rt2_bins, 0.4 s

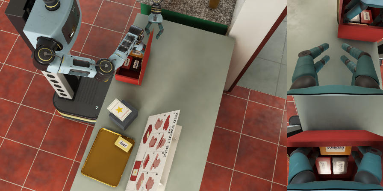R 410 98 28, 0 0 -100, 100 -2 0, 91, tips 19 -54 131, 19 53 131, -19 54 131, -19 -53 131. L 487 218 54, 8 -73 -68, -99 -11 0, 30, tips 18 23 131, 19 -23 131, -19 -23 131, -19 23 131. Base. Camera 657 -760 1685, -8 34 -94, 97 23 0

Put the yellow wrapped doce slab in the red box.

0 126 121 178 128 128 125 34 128 126 128 128 131 128 128 129 128 128 126 128 128 128 128 128 128 128 186 128 128 128 128 128 128 128 128 128 128 128 128 128 128 128
